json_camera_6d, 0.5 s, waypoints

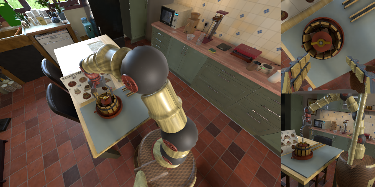R -276 11 744, 0 57 82, 99 -11 8, 100. Base. Camera 911, 0 -57 -82
{"arm": {"position": [-0.276, 0.011, 0.744], "rotation": [-0.134, -0.814, 0.565, 0.991, -0.111, 0.075], "gripper": 0.100}, "base": [0.000, 0.000, 0.000]}

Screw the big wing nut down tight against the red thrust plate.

{"done": true}
